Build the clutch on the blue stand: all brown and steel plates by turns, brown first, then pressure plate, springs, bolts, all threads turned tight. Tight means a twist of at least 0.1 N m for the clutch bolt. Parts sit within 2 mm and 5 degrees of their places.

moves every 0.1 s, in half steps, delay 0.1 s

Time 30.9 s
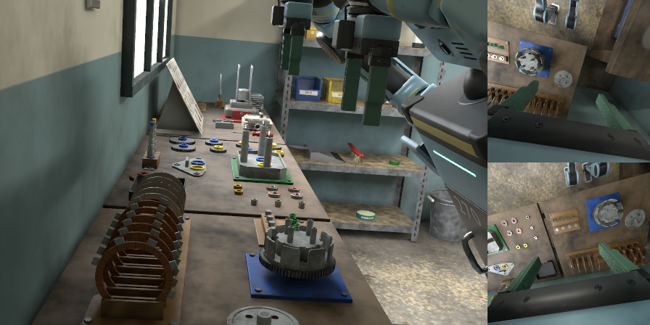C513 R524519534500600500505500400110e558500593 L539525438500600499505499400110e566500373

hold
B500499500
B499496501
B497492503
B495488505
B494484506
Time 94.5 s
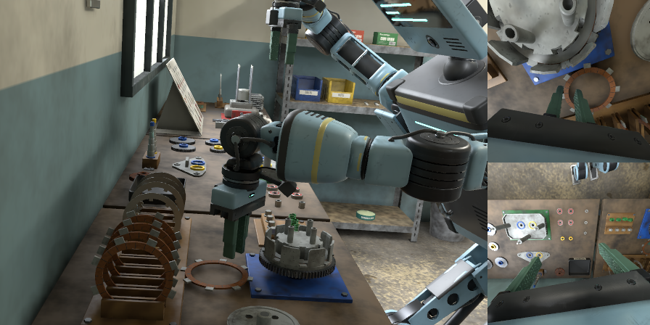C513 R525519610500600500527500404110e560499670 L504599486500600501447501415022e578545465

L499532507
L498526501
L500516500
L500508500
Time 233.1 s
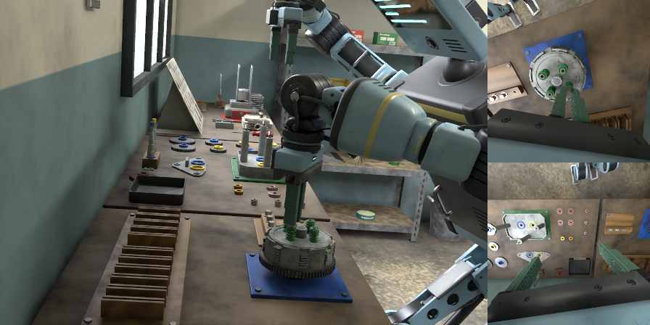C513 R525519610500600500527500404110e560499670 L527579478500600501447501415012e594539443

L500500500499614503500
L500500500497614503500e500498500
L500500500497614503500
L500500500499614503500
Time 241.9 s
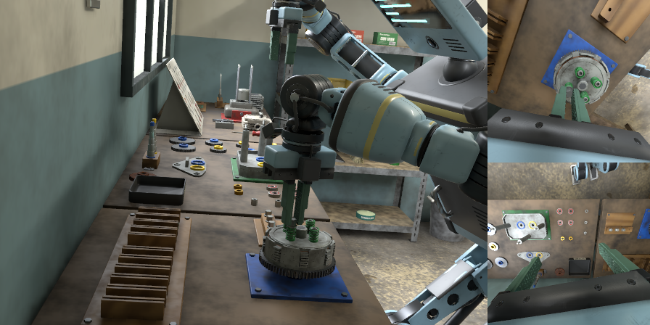C513 R525519610500600500527500404110e560499670 L527579478500600500594500533012e594540444

L500500500499608503500
L500500500499612503500
L500500500499614503500e500498500
L500500500497614503500
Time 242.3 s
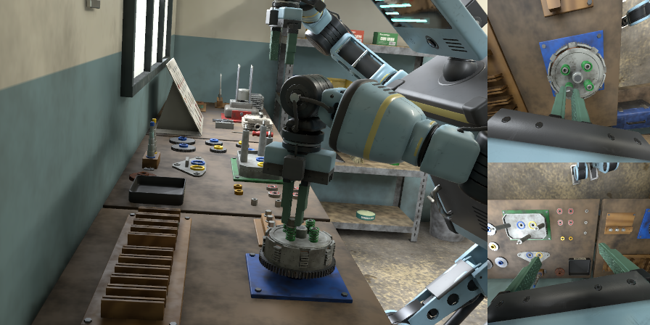C513 R525519610500600500527500404110e560499670 L527579478500600501590500456012e594540443

L500500500497614503500
L500500500499614503500e503496497
L500500500498614501500
L500500500499614503500
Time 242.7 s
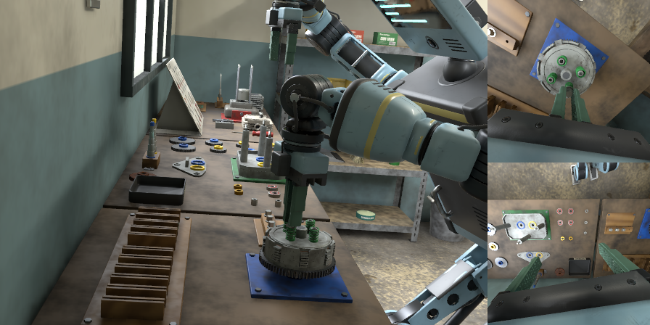C513 R525519610500600500527500404110e560499670 L527579478500600500537500407012e594539443

L502500499499614503500e500498500
L502500499499614503500
L502500499499612503500
L502500499498612501500e500498500
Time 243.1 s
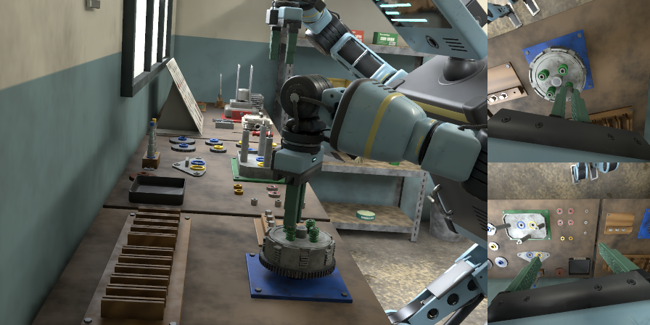C513 R525519610500600500527500404110e560499670 L527579478500600501455500410012e594539443

L502500499496614502500
L500500500496614502500
L500500500498614501500e502496499
L500500500499614503500
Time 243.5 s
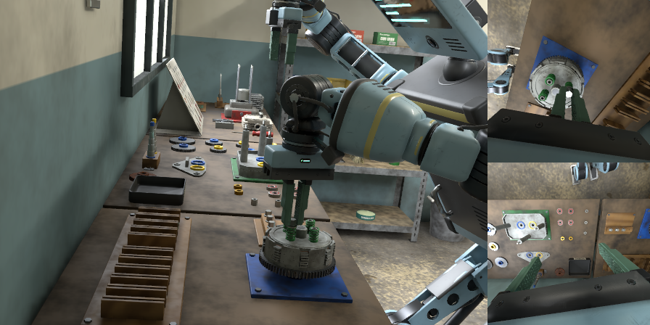C513 R525519610500600500527500404110e560499670 L527580478500600500401500483012e594539443

L502500499499614503500
L500500500497606503500
L500500500499566503500
L500500500499526503500
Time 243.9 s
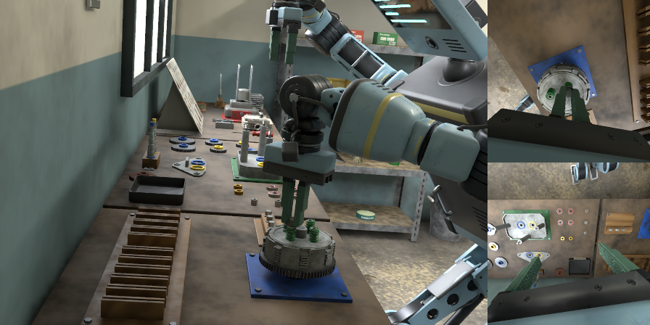C513 R525519610500600500527500404110e560499670 L527580478500600500418500557012e594539444

hold
hold
L500500500500496500512
L500500500500488500500e500492500
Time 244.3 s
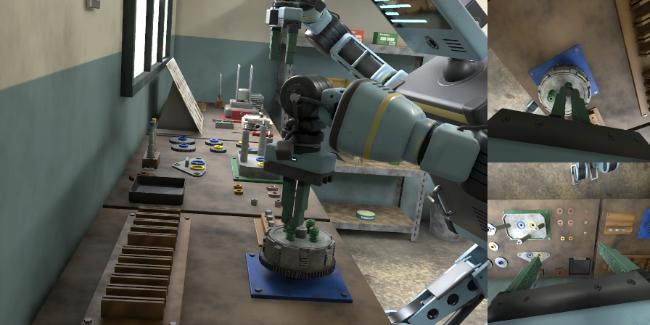C513 R525519610500600500527500404110e560499670 L527580478500600500421500561012e594539443

L500500500502452499500
L499498498502412499500
L500500500502392499500
L500500500502388499500e500498500
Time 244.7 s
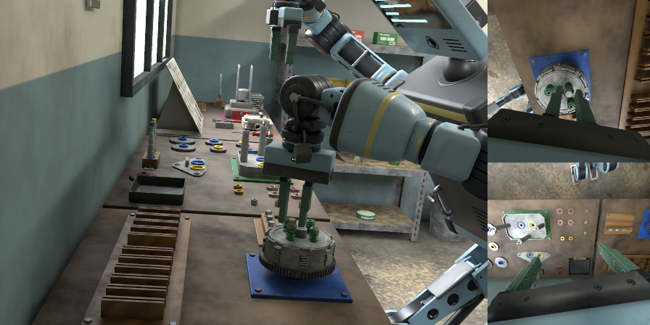C513 R525519610500600500527500404110e560499670 L527579478500600500405500531024e594539443

L500500500502388499500
L500500500502388499500
L500502500501388497500e498500501
L500500500501388497500
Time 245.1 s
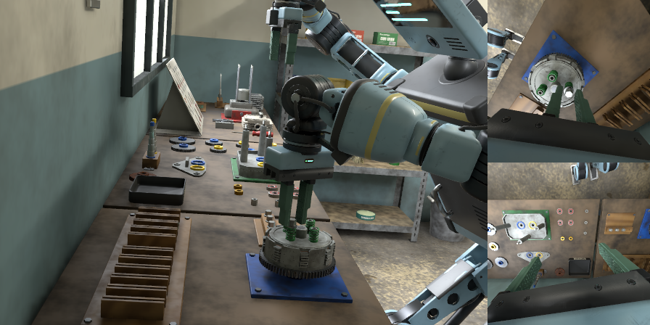C513 R525519610500600500527500404110e560499670 L527580478500600501413500451024e594539443

L500498500501390497500
L500500500502390499500e498498501
L500500500502388499500
L500500500502388499500
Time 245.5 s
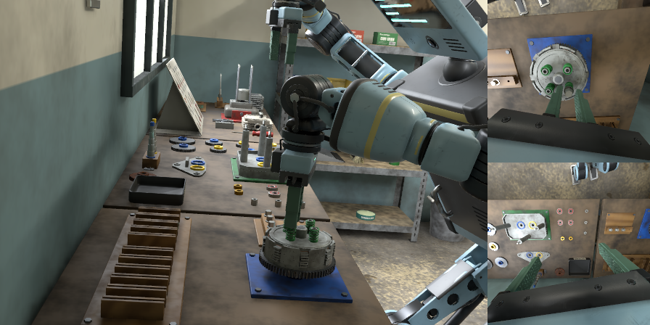C513 R525519610500600500527500404110e560499670 L527580478500600500487500401024e594539443

L500500500502388499500
L500500500502388499500e498496501
L500500500501388497500
L500500500502388499500
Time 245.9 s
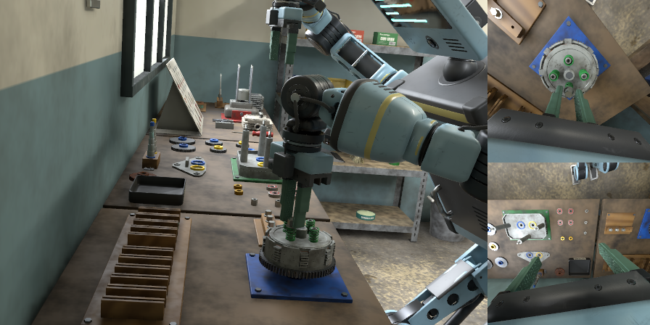C513 R525519610500600500527500404110e560499670 L527579478500600500564500423024e594539443

L500502500502390499500e500502500
L500500500502390499500
L500498500502388499500
L500500500502394499476e498500501
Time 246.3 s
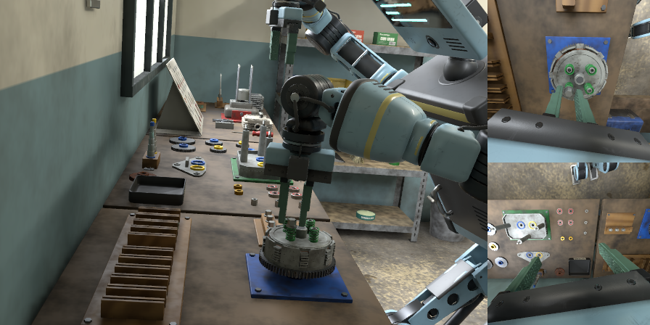C513 R525519610500600500527500404110e560499670 L527579478500600500600500494024e594539443

L500500500502430499500
L500500500502470499500
L500500500500490500500
L500500500500502500500
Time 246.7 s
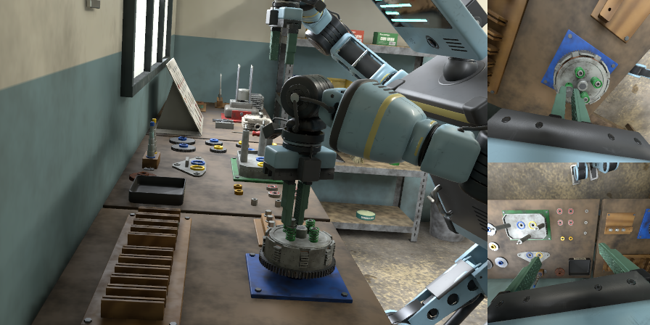C513 R525519610500600500527500404110e560499670 L527580478500600500593500537012e594540443

L500500500500544500500
L500500500498588501500e500498500
L500500500499608503500
L500500500499612503500e500498500
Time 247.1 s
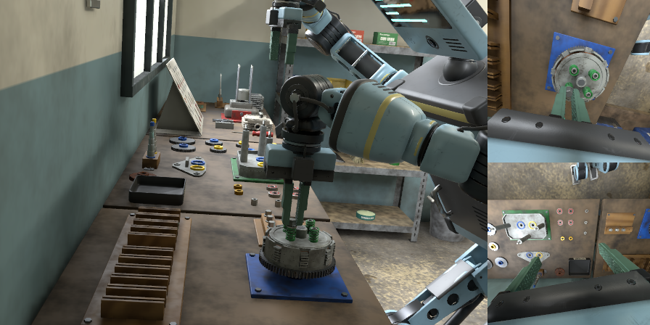C513 R525519610500600500527500404110e560499670 L527580478500600500600500496012e594540444

L500500500499614503500
L500500500497614503500e503494497
L500500500497614503500
L500500500499614503500
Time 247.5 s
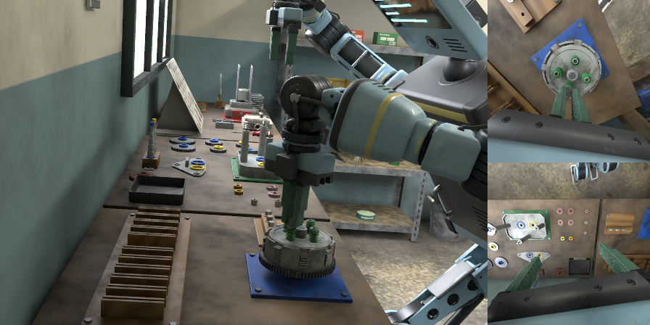C513 R525519610500600500527500404110e560499670 L527580478500600500572500430012e594539443

L500500500498614501500
L500500500499614503500e502496499
L500500500499614503500
L502500499499612503500
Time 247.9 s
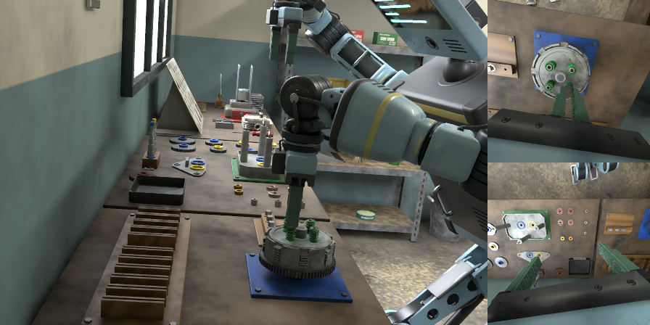C513 R525519610500600500527500404110e560499669 L527580478500600500485500401012e594539443

L502500499499614503500e503498497
L502500499498614501500
L500500500496614502500
L500500500496614502500e499498503
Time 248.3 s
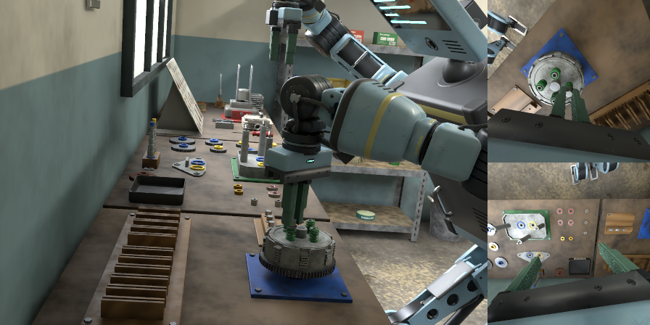C513 R525519611500600500527500404110e560500669 L527580478500600501423501436012e594539443

L500500500499614503500
L500500500499612503500
L500500500499612503500e500498500
L500500500497606503500
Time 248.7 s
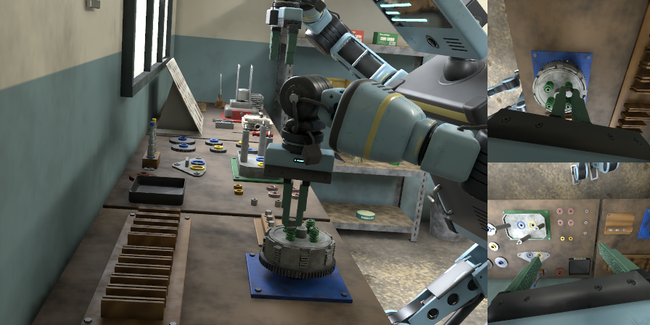C513 R525519610500600500527500404110e560499670 L527580478501600501403500524012e594539444

L500500500499568503500
hold
L500500500500506500500
hold
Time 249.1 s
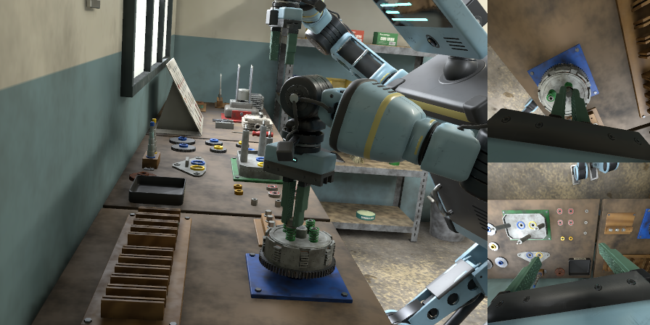C513 R525519610500600500527500404110e560499670 L527580478500600500420500560012e594539444

hold
L500500500500502500512
hold
hold
hold
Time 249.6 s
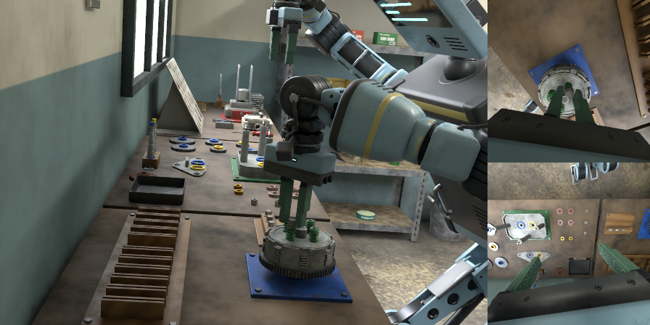C513 R525519610500600500527500404110e560499670 L527580478501600500420500560024e594539444

L500500500500494500500
L500500500500454500500
L500500500500412500500e503496497
L500500500502390499500
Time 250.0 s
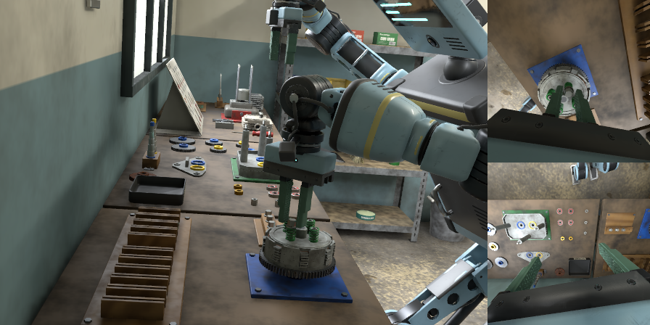C513 R525519610500600500527500404110e560499670 L527580478500600500413500549024e594539444

L499500498502386499500
L500498500502386499500
L502500499501388497500e502498499
L500500500501388497500
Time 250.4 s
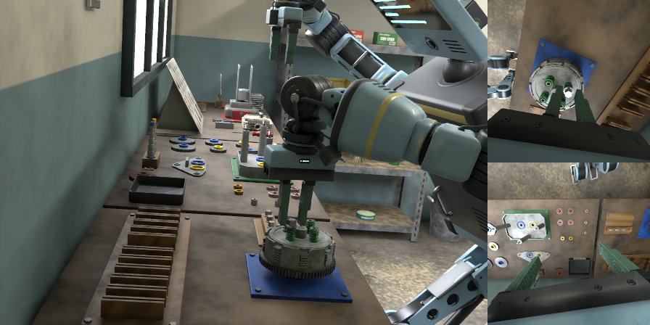C513 R525519610500600500527500404110e560500669 L527580478500600500405500470024e594539443

L500500500502386499500
L500500500502386499500e502500499
L500500500502386499500
L500500500502386499500
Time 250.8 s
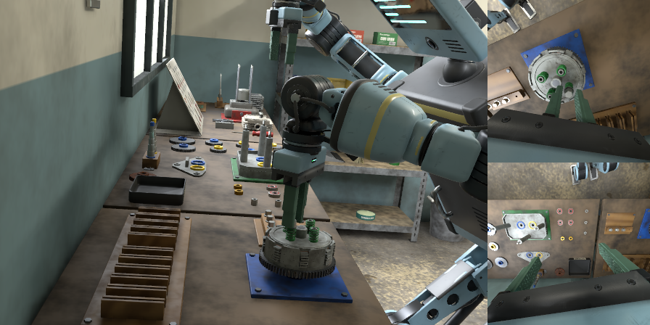C513 R525519610500600500527500404110e560499669 L527580478500600500458500409024e594539443

L500500500504392498500e498498501
L500488500502422499500
L500476504500454500500
L499474531500470500500
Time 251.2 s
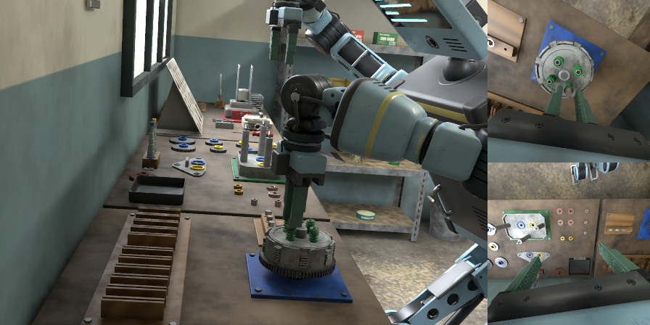C513 R525519610500600500527500404110e560499670 L527579478500600500530500405024e594538443

L496476559502474499500
L495486584501474497500
L493498600499474498492
L492506607500474500500e455496556
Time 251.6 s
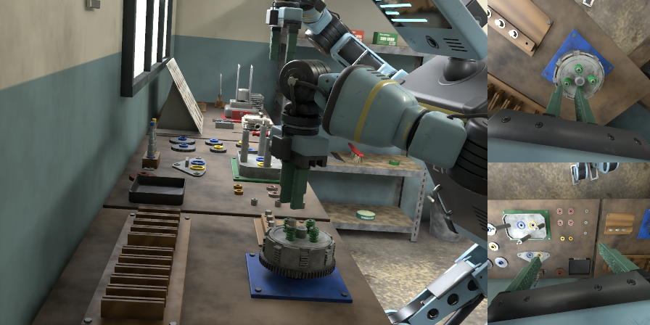C513 R525519610500600500527500404110e560499670 L526574486500600500548501412024e589536449

L493512604502474499500e460496556
L494522597502472499500
L495532588500472500500
L496544577500474500500
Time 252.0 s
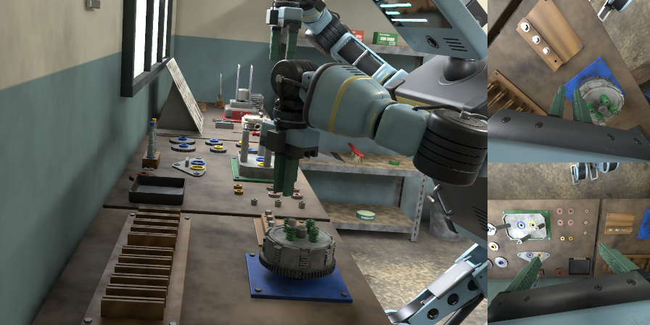C513 R525519610500600500527500404110e560499670 L524576509500600500564500423016e580536461

L495554566502474499500
L496564557502472499500
L497564550500472500500
L497550537500474500500
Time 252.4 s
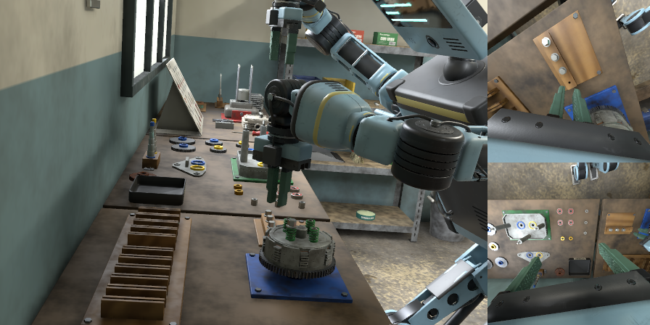C513 R525519610500600500527500404110e560499670 L523588526500600500580500440016e575542470

L498534523501476502500e495512513
L499516512501484502500
L500506504
hold
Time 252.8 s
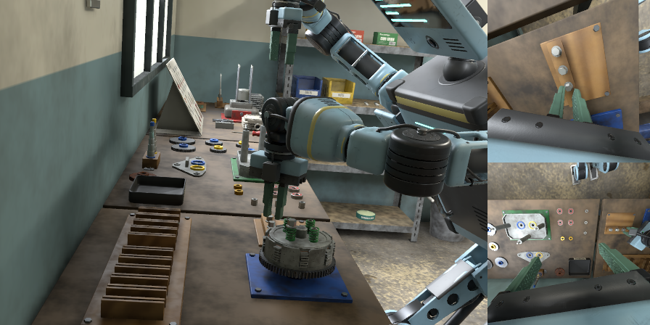C513 R525519610500600500527500404110e560499670 L523596532500600500589500454016e574546474

hold
hold
L500512500
L500524500
L500526500
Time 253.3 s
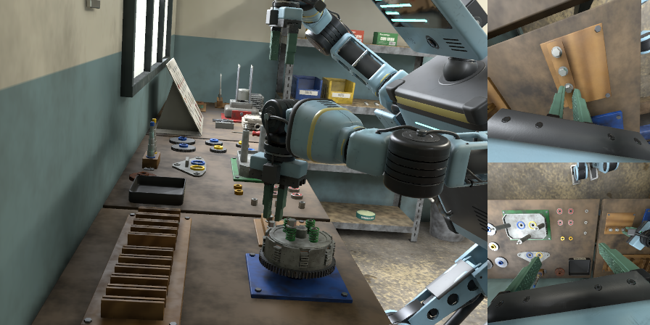C513 R525519610500600500527500404110e560499670 L523598532500600500589500454016e574547474

L498520501
L500514500
L500508500
hold
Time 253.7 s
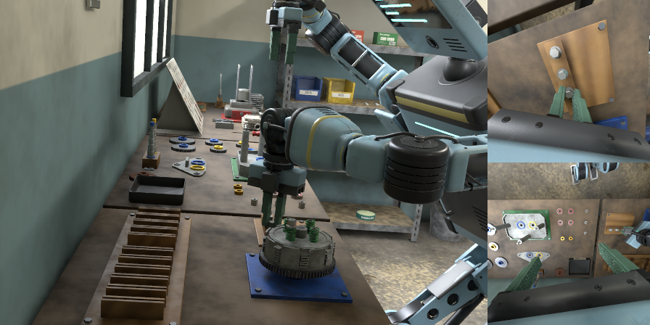C513 R525519610500600500527500404110e560499670 L522601532499600500589500454016e574549474

L500504500501500497484
hold
L500504500500500500500
hold
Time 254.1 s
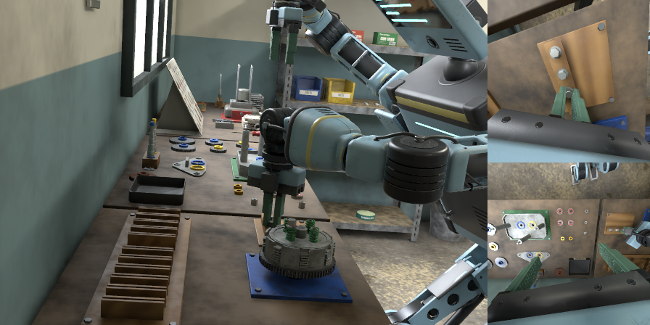C513 R525519610500600500527500404110e560499670 L522601532500600500589500454012e574549475

L500500500500498500500
L500484500500484500500
L501460497500470500500
L505428482500464500500
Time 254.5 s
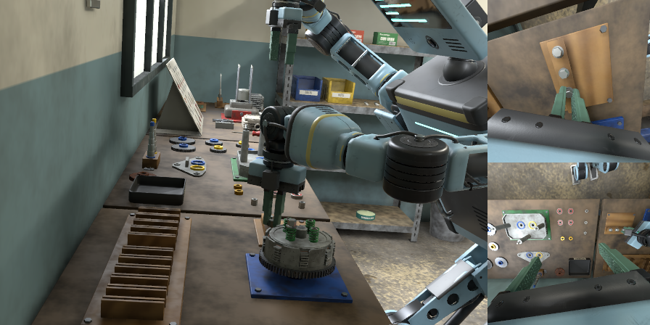C513 R525519610500600500527500404110e560499670 L522599532500600500592500461012e574549475

L508410465500464500500e509452472
L514412445502464499500e516452458
L519424427501464497500e524462447
L523442412499464498500e536474435
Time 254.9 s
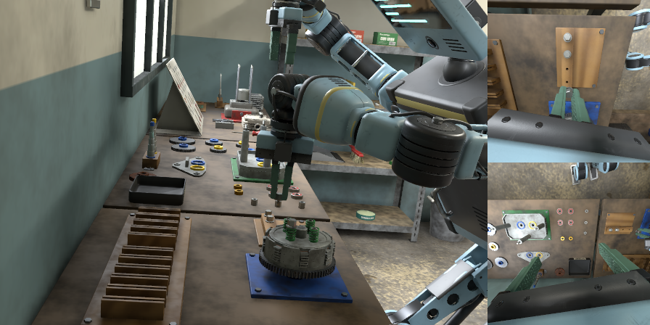C513 R525519611500600500527500404110e560499670 L525581523500600501599500487012e576540469

L526458404499464498500e544480429
L527474397500464500500e551472425
L526488395499464498500e557478427
L526494393500464500500e557490434
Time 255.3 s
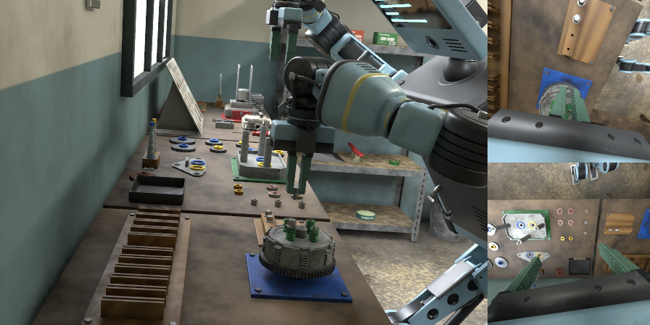C513 R525519610500600500527500404110e560499670 L530573502499600500599501514012e585535454

L525500398500464500500e556500441
L521502413500464500500
L517504433499464498500
L510510460499464498500
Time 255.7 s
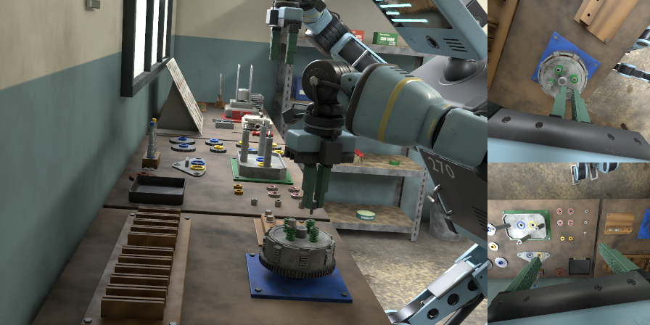C513 R525519610500600500527500404110e560499670 L536573482500600500591500540012e597534441

L503518483500466500500
L500516496500478500500
hold
L500502500
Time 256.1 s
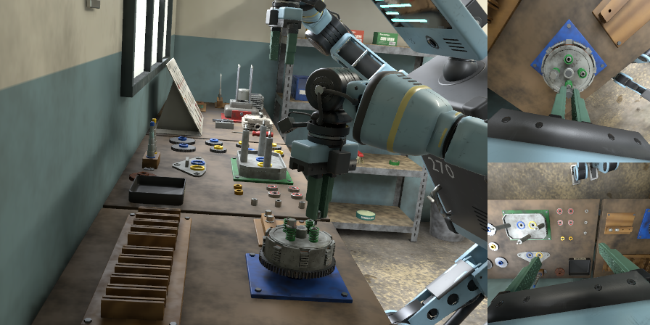C513 R525519610500600500527500404110e560499670 L537576478500600500582500557012e601536438

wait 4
L500502500
L500504500
L500506500
L500506500
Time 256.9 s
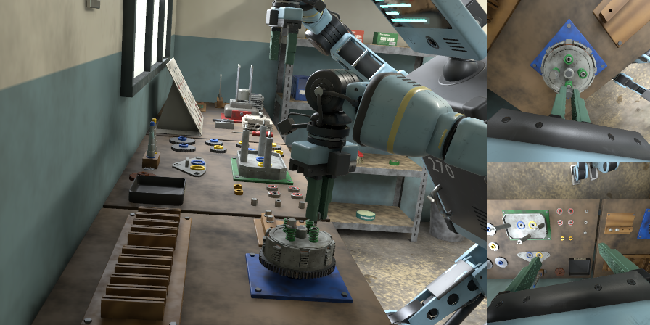C513 R525519610500600500527500404110e560499670 L537576478500600500582500558012e601536438

L500508500
L500510500
L500508500
L500504500
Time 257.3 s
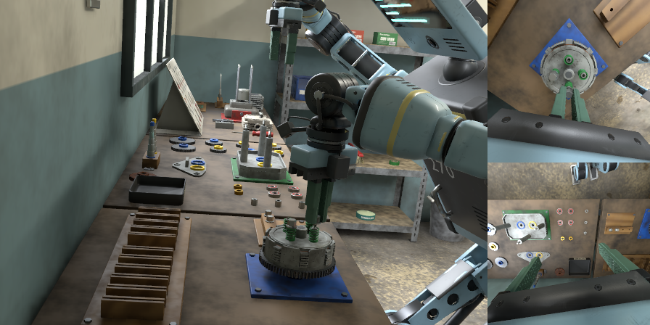C513 R525519610500600500527500404110e560499670 L537578478500600500582500558012e601537438

hold
hold
L500504500
L500508500500506500500
L500508500500544500500
